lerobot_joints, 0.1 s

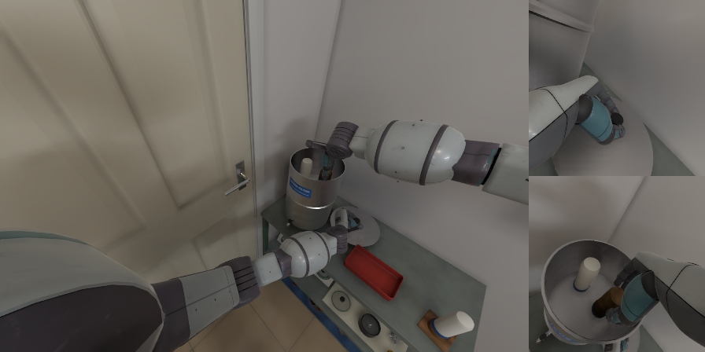R joints 94 22 -103 89 51 -64 78, 773 51 327, 0 1 -100, 100 4 0, 56, tips 21 20 153, 30 96 155, 6 96 155. L joints 36 1 -48 56 -39 -29 139, 809 -150 42, 52 -67 -54, -79 -61 0, 11, tips 21 -36 153, 23 -80 154, 9 -56 78. Torso joints 569. Base. Camera 102 34 856, 68 30 -67, 41 -91 0
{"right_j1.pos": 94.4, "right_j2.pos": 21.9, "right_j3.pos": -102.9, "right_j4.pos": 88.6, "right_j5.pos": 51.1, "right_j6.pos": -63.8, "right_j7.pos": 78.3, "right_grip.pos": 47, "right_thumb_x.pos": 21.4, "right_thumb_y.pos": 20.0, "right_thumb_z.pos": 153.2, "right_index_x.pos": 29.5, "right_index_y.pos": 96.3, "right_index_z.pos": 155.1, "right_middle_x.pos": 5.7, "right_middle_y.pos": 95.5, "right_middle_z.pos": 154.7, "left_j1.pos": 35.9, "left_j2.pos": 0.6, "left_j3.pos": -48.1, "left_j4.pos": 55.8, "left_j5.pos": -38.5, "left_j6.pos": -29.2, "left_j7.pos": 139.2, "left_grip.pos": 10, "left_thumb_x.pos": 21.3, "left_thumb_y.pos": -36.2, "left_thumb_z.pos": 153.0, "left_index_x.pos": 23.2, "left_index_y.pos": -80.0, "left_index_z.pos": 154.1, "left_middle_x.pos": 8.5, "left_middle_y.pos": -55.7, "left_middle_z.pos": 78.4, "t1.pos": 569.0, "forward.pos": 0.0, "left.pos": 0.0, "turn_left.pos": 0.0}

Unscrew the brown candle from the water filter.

{"right_j1.pos": 93.4, "right_j2.pos": 15.3, "right_j3.pos": -101.6, "right_j4.pos": 83.5, "right_j5.pos": 50.7, "right_j6.pos": -83.0, "right_j7.pos": 101.9, "right_grip.pos": 47, "right_thumb_x.pos": 21.8, "right_thumb_y.pos": 19.9, "right_thumb_z.pos": 153.2, "right_index_x.pos": 30.0, "right_index_y.pos": 96.8, "right_index_z.pos": 155.0, "right_middle_x.pos": 5.8, "right_middle_y.pos": 95.6, "right_middle_z.pos": 154.6, "left_j1.pos": 36.1, "left_j2.pos": 0.5, "left_j3.pos": -48.1, "left_j4.pos": 55.7, "left_j5.pos": -38.7, "left_j6.pos": -29.2, "left_j7.pos": 139.3, "left_grip.pos": 0, "left_thumb_x.pos": 22.8, "left_thumb_y.pos": -65.1, "left_thumb_z.pos": 143.0, "left_index_x.pos": 28.1, "left_index_y.pos": -52.0, "left_index_z.pos": 143.9, "left_middle_x.pos": 8.5, "left_middle_y.pos": -55.8, "left_middle_z.pos": 78.4, "t1.pos": 568.4, "forward.pos": 0.0, "left.pos": 0.1, "turn_left.pos": 0.0}
